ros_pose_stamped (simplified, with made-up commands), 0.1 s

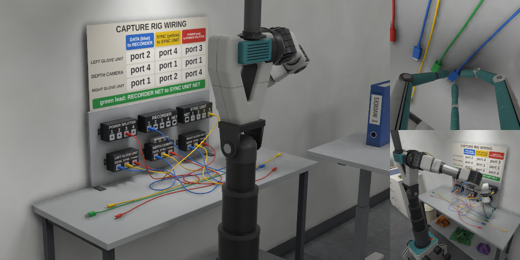R 457 -554 22, -12 -28 -95, 98 10 -15, 28, tips 0 -20 199, 18 10 200, -18 10 199. Base. Camera -1193 1428 843, 68 -69 -26, -71 -70 1
pose: {position: {x: 0.4572, y: -0.5544, z: 0.0220}, orientation: {x: 0.656, y: 0.739, z: -0.146, w: 0.051}}
gripper: {position: 0.0278}
thumb: {thumb_x: 0.0000, thumb_y: -0.0205, thumb_z: 0.1993}
index: {index_x: 0.0176, index_y: 0.0099, index_z: 0.1995}
middle: {middle_x: -0.0176, middle_y: 0.0100, middle_z: 0.1992}
base: {forward: 0.0000, left: 0.0000, turn_left: 0.000}

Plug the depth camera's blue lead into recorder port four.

pose: {position: {x: 0.4538, y: -0.5568, z: 0.0049}, orientation: {x: 0.656, y: 0.739, z: -0.145, w: 0.051}}
thumb: {thumb_x: 0.0000, thumb_y: -0.0204, thumb_z: 0.1993}
index: {index_x: 0.0179, index_y: 0.0100, index_z: 0.1996}
middle: {middle_x: -0.0177, middle_y: 0.0100, middle_z: 0.1991}
